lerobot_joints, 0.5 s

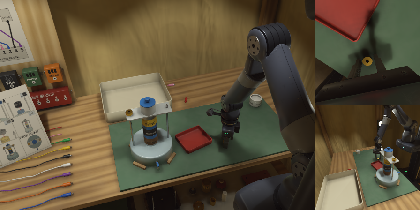R joints -6 57 97 0 27 -56, 471 44 826, 0 0 -100, 88 -47 0, 38. Torso joints 582. Base. Camera -299 498 1761, 75 -16 -64, -24 -97 -5
{"j1.pos": -6.1, "j2.pos": 56.5, "j3.pos": 96.6, "j4.pos": -0.4, "j5.pos": 26.8, "j6.pos": -55.6, "grip.pos": 35, "t1.pos": 582.0, "forward.pos": 0.0, "left.pos": 0.0, "turn_left.pos": 0.0}

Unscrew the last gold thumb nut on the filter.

{"j1.pos": -8.4, "j2.pos": 52.1, "j3.pos": 97.9, "j4.pos": -0.4, "j5.pos": 30.1, "j6.pos": -42.2, "grip.pos": 35, "t1.pos": 582.0, "forward.pos": 0.0, "left.pos": 0.0, "turn_left.pos": 0.0}
